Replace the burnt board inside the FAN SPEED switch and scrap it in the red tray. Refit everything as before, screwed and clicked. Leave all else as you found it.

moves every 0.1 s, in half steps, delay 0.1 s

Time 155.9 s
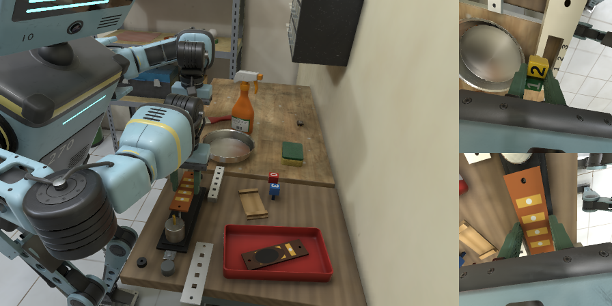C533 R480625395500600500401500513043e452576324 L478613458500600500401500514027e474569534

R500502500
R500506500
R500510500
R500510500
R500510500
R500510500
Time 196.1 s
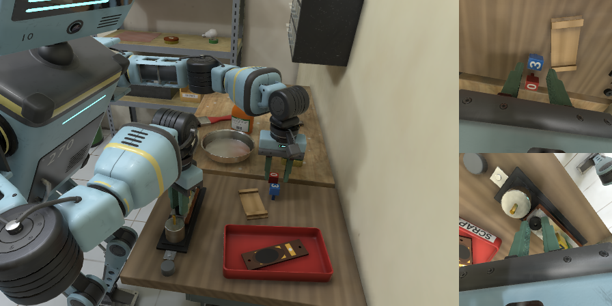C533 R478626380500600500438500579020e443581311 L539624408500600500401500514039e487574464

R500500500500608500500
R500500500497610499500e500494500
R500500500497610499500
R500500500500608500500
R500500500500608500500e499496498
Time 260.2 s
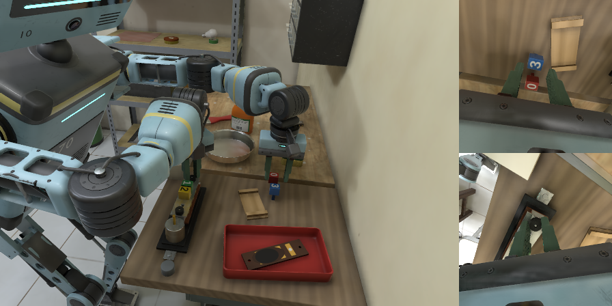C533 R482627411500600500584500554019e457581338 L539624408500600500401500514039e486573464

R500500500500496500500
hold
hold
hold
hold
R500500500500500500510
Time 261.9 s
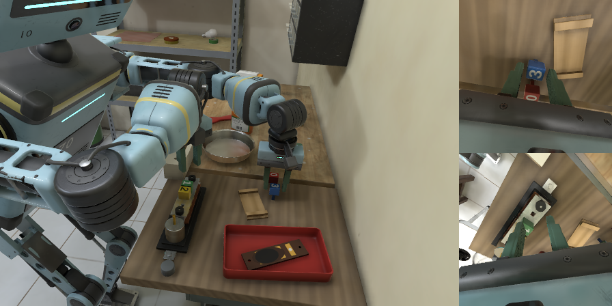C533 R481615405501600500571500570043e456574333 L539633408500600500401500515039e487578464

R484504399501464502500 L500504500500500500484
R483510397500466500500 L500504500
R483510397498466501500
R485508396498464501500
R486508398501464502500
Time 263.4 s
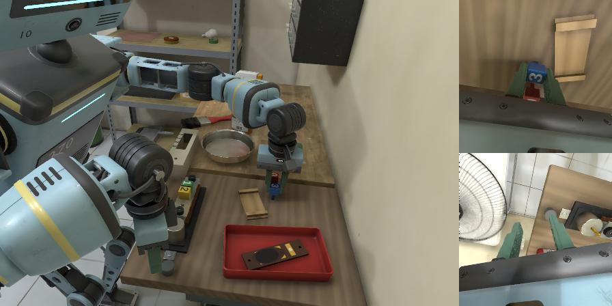C533 R472619339500600501460499591044e415579289 L539635408500600500401500514026e487579464

R501500502500410500500
R500500500500410500500e500498500
R500500500500412500500
R500500500500426500500
R500500500500460500500
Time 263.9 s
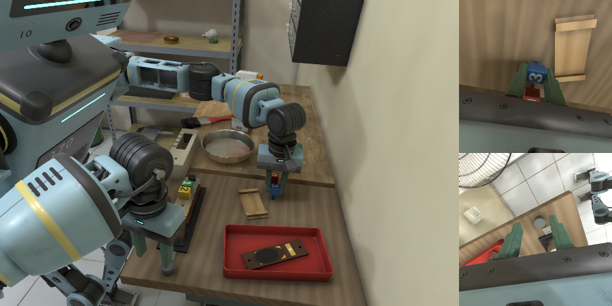C533 R472619339500600500403500524044e416579289 L539635408500600500401500514026e487579464

R500500500500488500500
hold
hold
L500482500
L500458500
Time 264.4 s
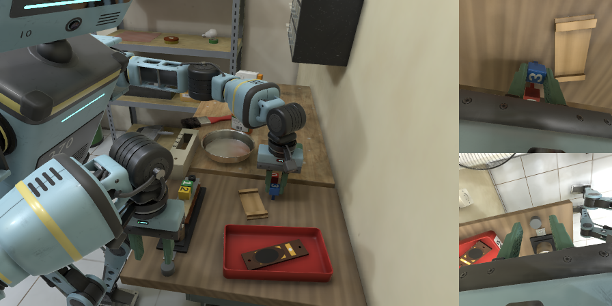C533 R472619339500600500401500513044e416580289 L539635408500600500401500514026e487579464

L500426500
L497408499
L491406495
L479422493e496452500
L452450483
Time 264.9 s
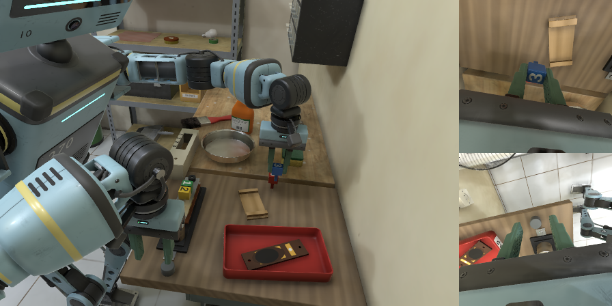C533 R472619339500600500401500513044e416580289 L538616408500600500401500514026e486569463

L426474476
L408490471
L399498467
L394502465
L393502463e498494496
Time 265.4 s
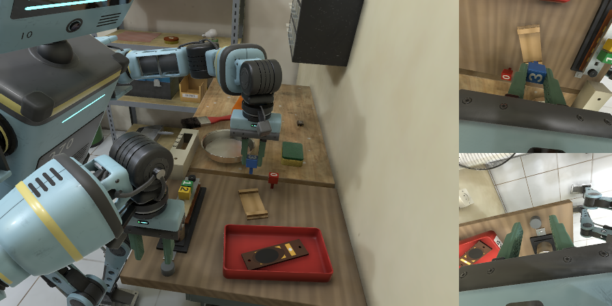C533 R472619339500600500401500513044e416580289 L515608399501600500401500514026e487565470

L393502463e496490491
L394502465
L398504465
L408510467501498502500
L433530477
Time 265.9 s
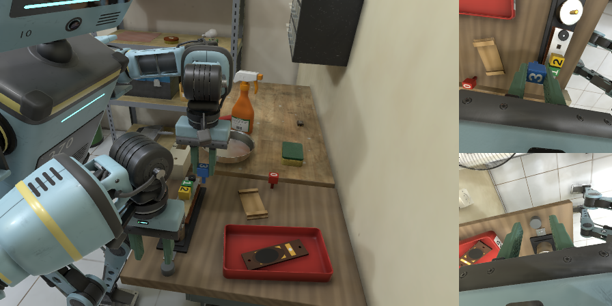C533 R472619339500600500401500513044e416580289 L487609389500600500401500514026e485564464

L460552486
L482556495e503524496
L495544498
L500524500
R500500500
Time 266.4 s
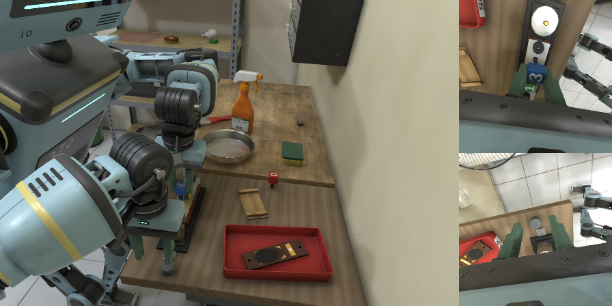C533 R472619339500600500401500513044e416580289 L479620386500600500401500513026e486569463

hold
hold
L502504499
L502508499
L500510500
L500510500
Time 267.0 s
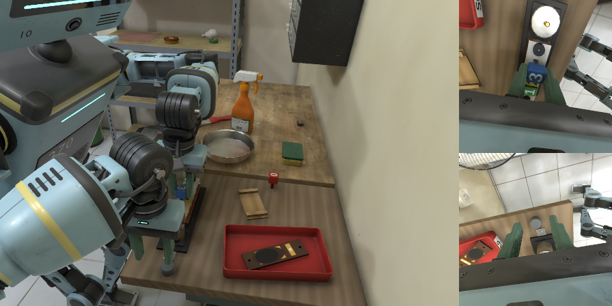C533 R472619339500600500401500513044e416580289 L479622386500600500401500513026e486570463

L500510500
L500510500
L500510500
L500510500
L500510500
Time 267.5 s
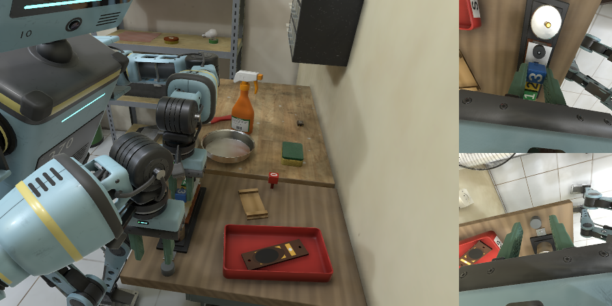C533 R472619339500600500401500513044e416580289 L479625386500600500401500514026e486572463

L500510500
L500510500
L500510500
L500510500
L500510500
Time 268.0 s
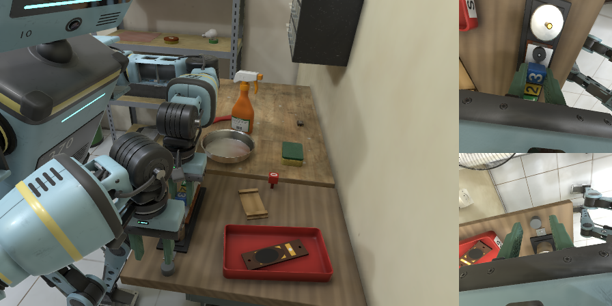C533 R472619339500600500401500513044e416580289 L479627386500600500401500514026e486573463

L500508500
L500500500
hold
hold
hold
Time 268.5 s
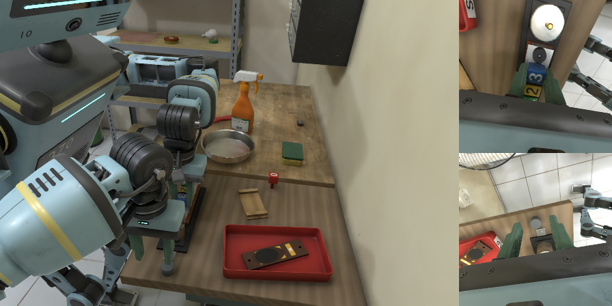C533 R472619339500600500401500513044e416580289 L479628386500600500401500513026e486573463

hold
hold
L500500500500500500512
hold
hold
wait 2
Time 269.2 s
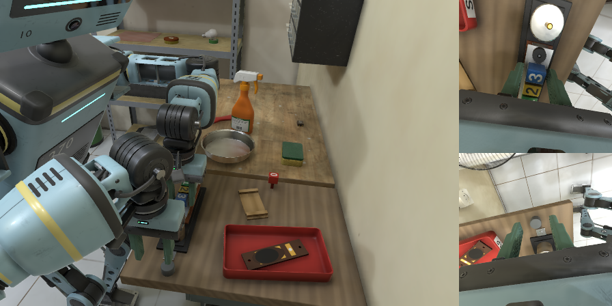C533 R472619339500600500401500513044e416580289 L479628386500600500401500514038e486573463

L500488500
L500470500
L509454505
L520446510
L543454524
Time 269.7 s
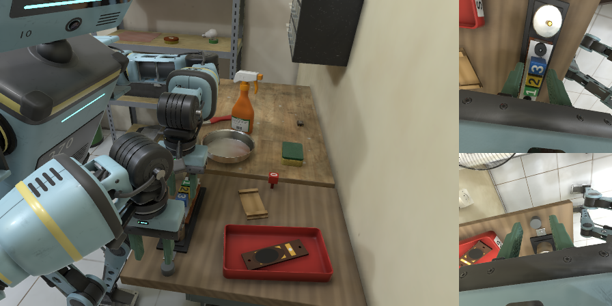C533 R472619339500600500401500513044e416580289 L480620387500600500401500513038e486571463

L567476537
L587492547
L593498550e508498549
L596500551499500498500e508496539
L596500551e505500538
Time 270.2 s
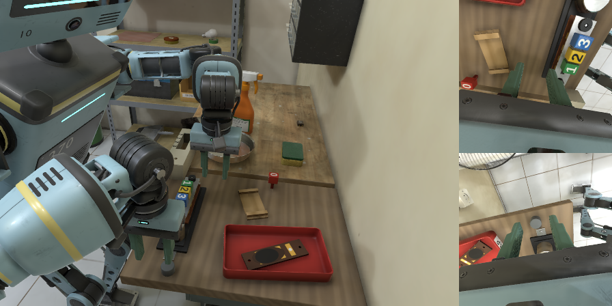C533 R472619339500600500401500513044e416579289 L501615399500600500401500513038e488568473

L596502551
L596498551
L596502551
L595500549
L582510545
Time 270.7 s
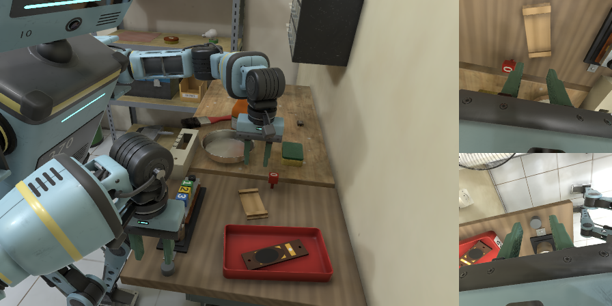C533 R472619339500600500401500513044e416580289 L530615415500600500401500513038e489569479

L563526534
L541538520
L520542508
L505532502e500512504
Le501500502
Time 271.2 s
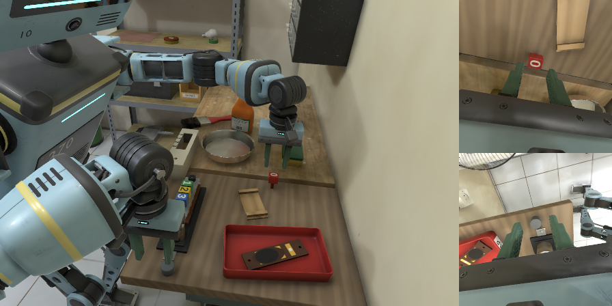C533 R472619339500600500401500513044e416580289 L539624420500600500401500514038e489573478

hold
hold
L499502498
L499510498
L500520500
L500534500
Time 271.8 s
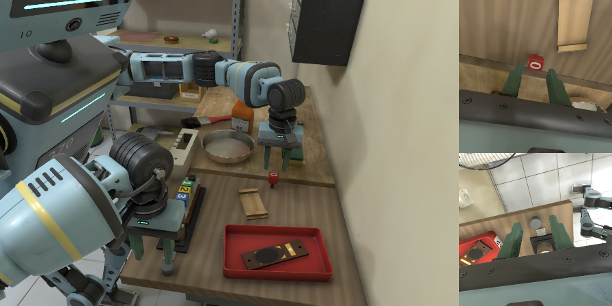C533 R472619339500600500401500513044e416580289 L539626420500600500401500514038e489575478

L500542500
L500538500
L500526500
L500516500
L500506500
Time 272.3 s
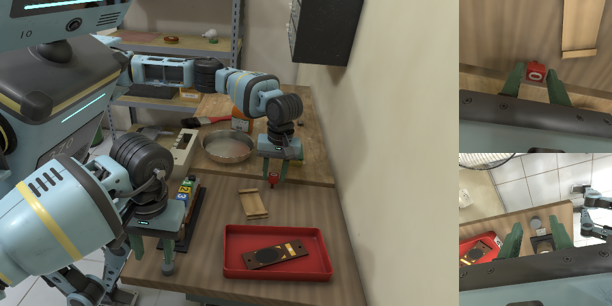C533 R472619339500600500401500513044e416580289 L539635420500600500401500514038e489579478

L500502500
hold
L500500500498500501484
L500500500
L500500500500500500500
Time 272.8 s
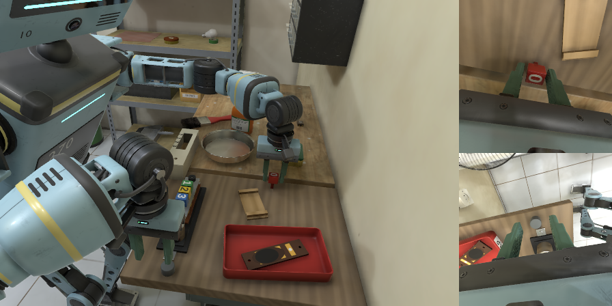C533 R472619339500600500401500513044e416580289 L539635420500600500401500514027e489580479

hold
hold
hold
L500482500
L500460500
L500430500e497456499
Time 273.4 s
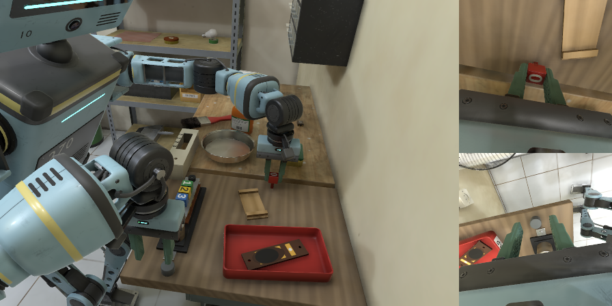C533 R472619339500600500401500513044e416580289 L539633420500600500401500514026e489578479

L498410501
L493408499
L480422496
L457446490
L432470484
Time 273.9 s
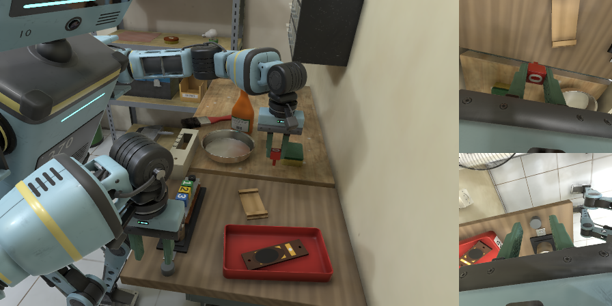C533 R472619339500600500401500513044e416579289 L536611419500600500401500513026e488566480

L412490478e501492530
L399498476e501494526
L395500475501500502500e501498515
L395500475e499496507
L396500473e499496498
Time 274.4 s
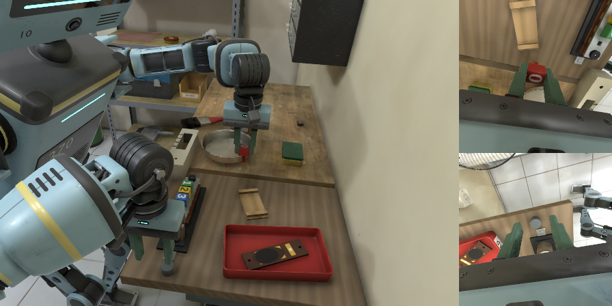C533 R472619339500600500401500513044e416580289 L511608413501600500401501514026e488565485

L396502473e499498489
L401504475e498494483
L412512478
L437534484
L463554492
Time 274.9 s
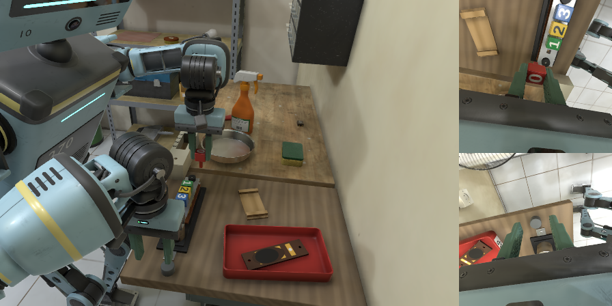C533 R472619339500600500401500513044e416579289 L485610406501600500401501514026e488565482

L482554495
L495544498
L500524500
hold
hold
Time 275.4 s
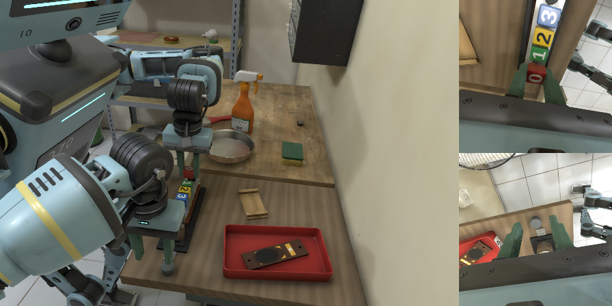C533 R472619339500600500401500513044e416579289 L481621405500600500401500513026e489570481

L500500500
L502504499
L502508499
L500510500
L500510500
L500510500
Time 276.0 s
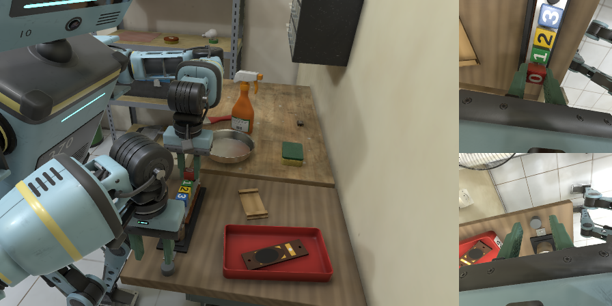C533 R472619339500600500401500513044e416579289 L481623405500600500401500514026e489572481

L500510500
L500512500
L500512500
L500510500
L500510500
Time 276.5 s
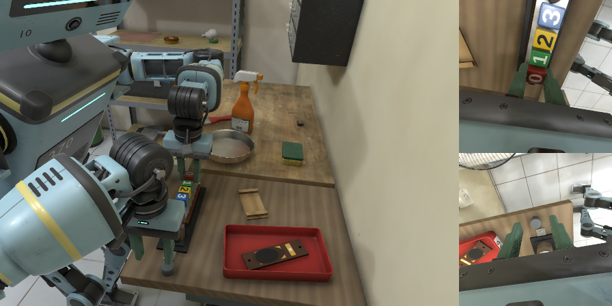C533 R472619339500600500401500513044e416579289 L481626405500600500401500514026e489573481

L500510500
L500510500
L500510500
L502510499
hold
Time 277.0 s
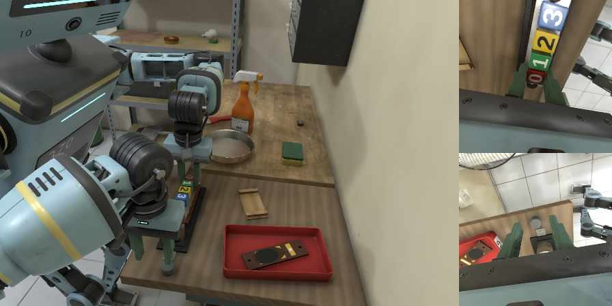C533 R472619339500600500401500513044e416579289 L481628405500600500401500514026e489574481

L500500500
hold
hold
hold
hold
hold
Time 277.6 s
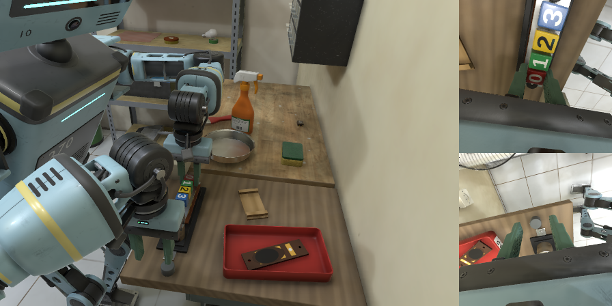C533 R472619339500600500401500513044e416579289 L481628405500600500401500514026e489574481

L502500499500500500512
hold
hold
hold
L498496501
L498484501
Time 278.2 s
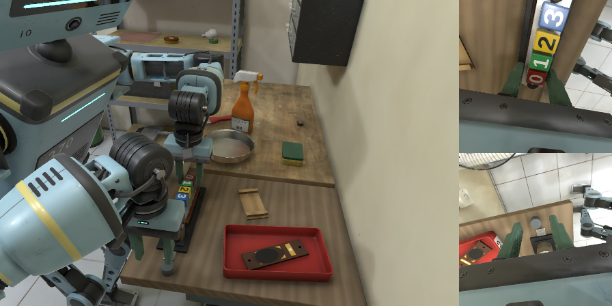C533 R472619339500600500401500513044e416579289 L482628405500600500401500514038e489575481

L499468503
L498452510
L496446520500500500536
L491460545
L486478567
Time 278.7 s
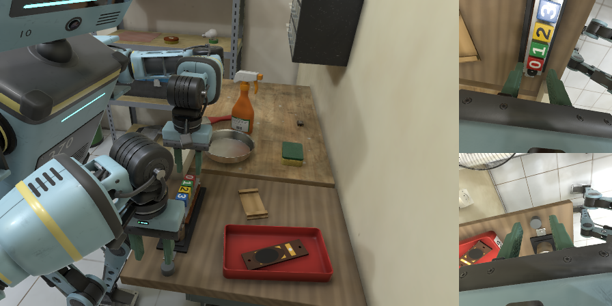C533 R472619339500600500401500513044e416579289 L481617408500600500401500513047e489569486

L483492584e495490576
L480498592
L479500595
L479500595
L479500595
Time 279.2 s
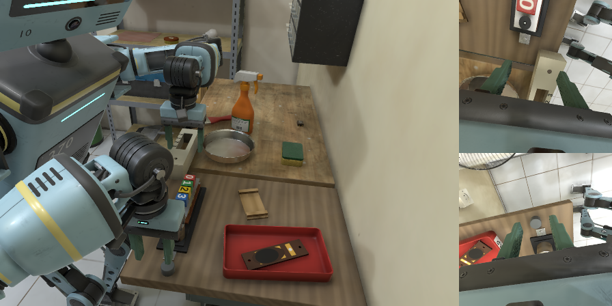C533 R472619339500600500401500513044e416579289 L475615432500600499401500513074e485569511

L479504590
L485514574
L489522554
L494530529
L497530512e493508512
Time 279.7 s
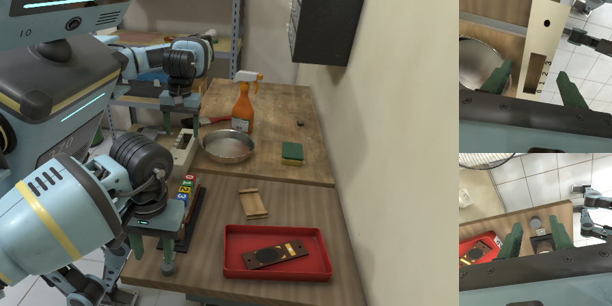C533 R472619339500600500401500513044e416579289 L470619452500600499401500513074e478573528

L499518503
hold
hold
L502502499
L502514499
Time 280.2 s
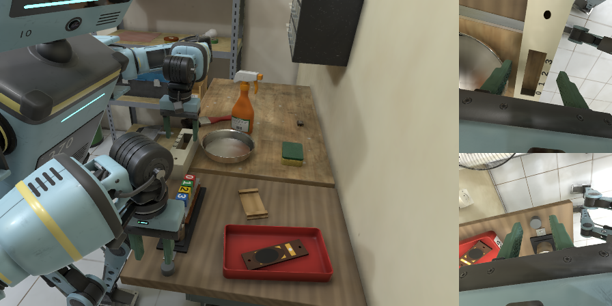C533 R472619339500600500401500513044e416579289 L470622453500600500401500514074e478574529

L500530500
L500546500
L500556500
L500550500
L500536500
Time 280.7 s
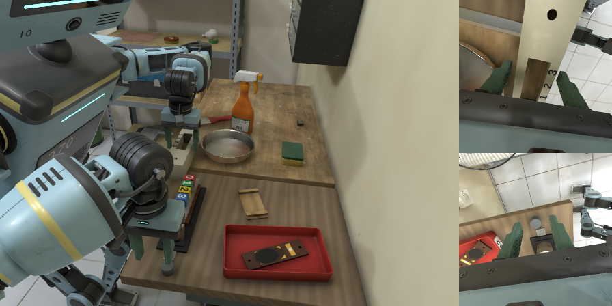C533 R472619339500600500401500513044e416580289 L470634453500600500401500514074e478580529

L500520500
L500510500
hold
hold
L500500500500500500474
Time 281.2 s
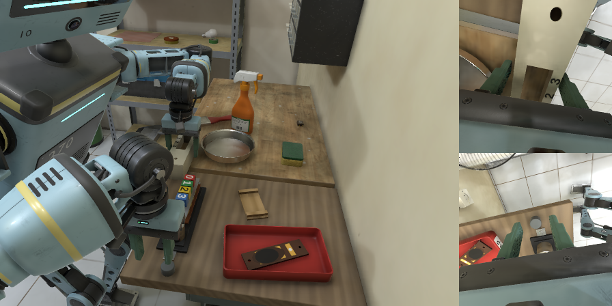C533 R472619339500600500401500513044e416579289 L470637453500600500401500514074e478582529

hold
hold
hold
hold
hold
L500480500
